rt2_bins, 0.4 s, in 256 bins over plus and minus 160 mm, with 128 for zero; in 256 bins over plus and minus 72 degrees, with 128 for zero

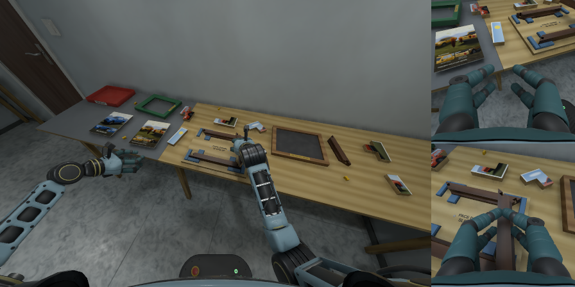R 580 -115 92, 79 0 -62, 0 -100 0, 0, tips 19 -8 131, 19 5 131, -19 20 131, -19 -18 131. L 493 336 93, 67 -47 -58, -57 -82 -1, 28, tips 19 23 131, 19 -22 131, -19 -22 131, -19 22 131. Base. Head 0 48. Camera 130 1 592, 67 0 -74, 0 -100 0

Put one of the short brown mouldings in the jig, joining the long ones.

0 128 128 128 128 128 128 254 128 128 128 128 128 128 128 128 128 128 128 128 128 128 128 128 128 128 190 128 128 128 128 128 128 128 128 128 128 128 128 151 216 119 128 128
